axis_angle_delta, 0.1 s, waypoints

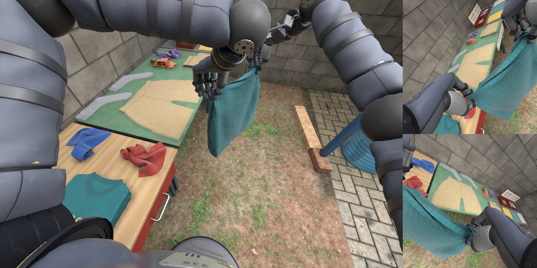R 690 -23 1227, 0 0 -100, 49 87 0, 3, tips 14 33 125, 23 51 126, 4 50 126, -13 47 122, -28 49 109. L 508 86 1227, 0 0 -100, -73 -68 0, 0, tips 18 -37 124, 21 -54 127, 6 -51 126, -13 -47 121, -27 -49 109. Base. Head 15 50. Camera 125 20 1502, 62 17 -77, 26 -97 0

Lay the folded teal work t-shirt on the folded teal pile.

right position: 0.0 0.0 0.0; rotation: 0.95 0.30 -0.10 0.4; gripper: 0.0; thumb: 0.6 3.5 -1.6; index: -0.4 -1.9 -0.9; middle: 0.2 -1.1 -0.7; ring: 0.0 0.0 0.0; little: 0.0 0.0 0.0
left position: 0.0 0.0 0.0; gripper: 0.0; thumb: 0.1 -3.3 -1.6; index: -0.1 2.3 -1.0; middle: -0.2 1.0 -0.6; ring: 0.0 -0.1 0.1; little: 0.0 -0.1 0.0
base: 8.7 0.0 -0.1
head: -0.6 0.0
